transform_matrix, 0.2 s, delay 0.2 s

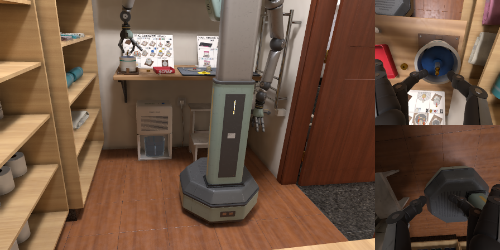R 145 -284 534, -1 7 -100, -100 0 1, 44, tips 0 -31 145, 23 102 129, 0 30 147, -23 102 129. L 471 634 1019, -1 -1 -100, 0 100 -1, 38, tips 0 29 145, 23 -103 129, 0 -27 146, -23 -102 129. Base. Camera -1516 474 1220, 92 -14 -37, -14 -99 4
right matrix: 0.004 -1.000 -0.008 0.145 -0.997 -0.004 0.073 -0.284 -0.073 0.007 -0.997 0.534; gripper: 0.044; thumb: 0.000 -0.031 0.145; index: 0.023 0.102 0.129; middle: 0.000 0.030 0.147; ring: -0.023 0.102 0.129
left matrix: -1.000 -0.005 -0.007 0.471 -0.005 1.000 -0.011 0.634 0.007 -0.011 -1.000 1.019; gripper: 0.038; thumb: 0.000 0.029 0.145; index: 0.023 -0.103 0.129; middle: 0.000 -0.027 0.146; ring: -0.023 -0.102 0.129
base: 0.000 0.000 0.000

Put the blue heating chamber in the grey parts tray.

right matrix: 0.004 -1.000 -0.006 0.145 -0.997 -0.004 0.075 -0.284 -0.075 0.006 -0.997 0.534; thumb: 0.000 -0.032 0.145; index: 0.023 0.102 0.130; middle: 0.000 0.030 0.146; ring: -0.023 0.102 0.130
left matrix: -1.000 -0.006 -0.004 0.470 -0.006 1.000 -0.005 0.634 0.004 -0.005 -1.000 0.975; gripper: 0.030; thumb: 0.000 0.024 0.145; index: 0.023 -0.102 0.130; middle: 0.000 -0.023 0.146; ring: -0.023 -0.102 0.130
